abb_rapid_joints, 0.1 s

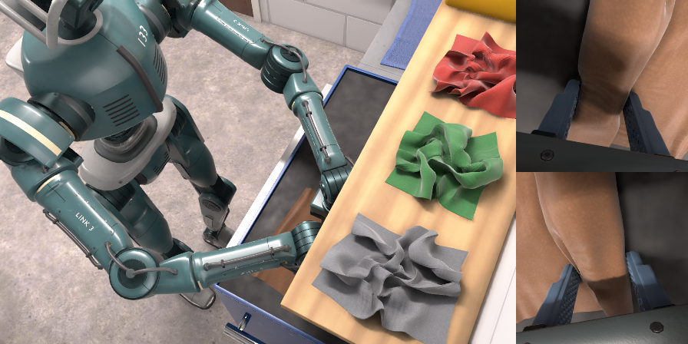R joints 72 19 -75 63 71 -91 -48, 572 -125 402, 0 -1 -100, 100 0 0, 48. L joints 72 -2 -71 47 64 -91 -45, 573 1 403, 1 0 -100, -100 0 -1, 44. Torso joints 498. Base. Camera 736 -403 1417, -34 39 -86, 86 49 -12
T_ROB_R: MoveAbsJ [72.4,18.7,-75.1,62.9,70.8,-90.6,-47.8], vmax, fine, tool0;
T_ROB_R: g_MoveTo 48.4;
T_ROB_L: MoveAbsJ [72.3,-1.6,-71.4,46.8,63.8,-90.8,-44.8], vmax, fine, tool0;
T_ROB_L: g_MoveTo 44.3;
Set_torso [498.2];
Set_base [0.0,0.0,0.0];

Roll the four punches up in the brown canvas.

T_ROB_R: MoveAbsJ [72.0,20.1,-75.3,66.0,69.4,-89.3,-46.1], vmax, fine, tool0;
T_ROB_R: g_MoveTo 45.4;
T_ROB_L: MoveAbsJ [71.9,0.0,-71.7,50.8,62.7,-90.3,-42.6], vmax, fine, tool0;
T_ROB_L: g_MoveTo 43.6;
Set_base [0.2,-0.1,0.0];
